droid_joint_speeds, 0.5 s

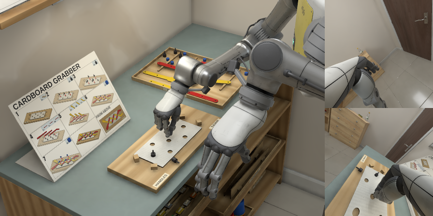R joints 12 38 -46 113 31 -50 5, 502 -136 61, 4 5 -100, 65 76 7, 0, tips 17 44 134, 18 57 136, 6 47 74, -11 45 65. L joints 120 137 -102 137 -108 92 -111, 325 507 480, 0 -1 -100, -64 -76 1, 104, tips 9 10 133, 25 -112 135, 6 -113 135, -11 -113 131. Torso joints 912. Base. Camera 345 1254 1159, 10 -81 -58, -99 -10 -4

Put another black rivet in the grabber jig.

[0.00, 0.00, 0.00, 0.00, 0.00, 0.00, 0.00, 0.81, -0.008, -0.045, 0.002, -0.005, 0.046, 0.002, 0.000, 0.000, 0.013, 0.000, -0.002, 0.011, 0.00, 0.00, 0.00, 0.00, 0.00, 0.00, 0.00, 0.00, 0.000, 0.000, 0.000, 0.000, 0.000, 0.000, 0.000, 0.000, 0.000, 0.000, 0.000, 0.000, 0.000, 0.000, 0.000, 0.000]
